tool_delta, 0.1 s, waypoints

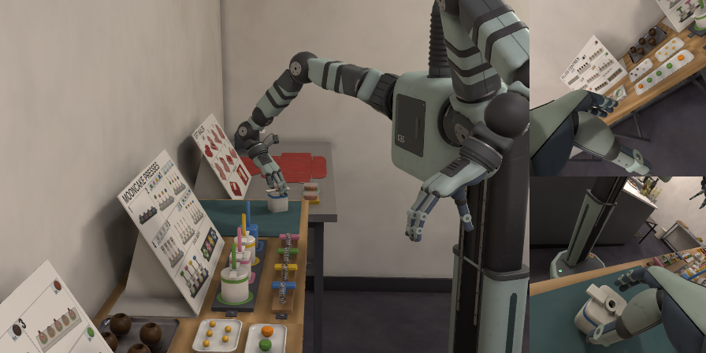R 31 566 1916, 23 97 10, 39 0 -92, 71, tips 13 -3 105, 20 80 106, 6 81 106, -8 34 55. L 270 351 956, 0 100 0, 97 0 25, 81, tips 13 10 103, 18 -89 104, 3 -89 105, -11 -90 102. Base. Camera 625, 0 26 96, 100 2 0

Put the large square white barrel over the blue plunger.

R498500510500500501501t500500500i500500500m500500500r500500499 L499500500500500500500 B500500500
